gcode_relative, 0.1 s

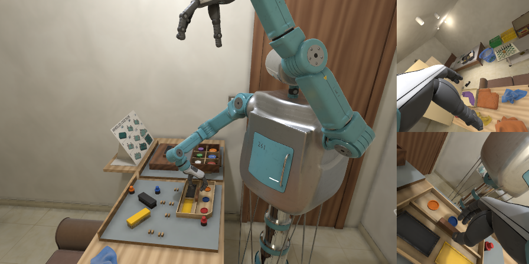R 262 -315 98, 0 -1 -100, -77 64 -1, 30, tips 15 24 124, 24 70 126, 7 70 125. L 443 9 828, 20 -1 -98, -98 0 -20, 96, tips 15 12 123, 21 -106 124, 4 -106 125. Base. Camera 801 566 847, -49 -78 -39, -85 53 -1

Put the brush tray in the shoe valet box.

T1 G91 G1 X0.0 Y0.0 Z0.0 A0.0 B0.0 C0.0 S29.8
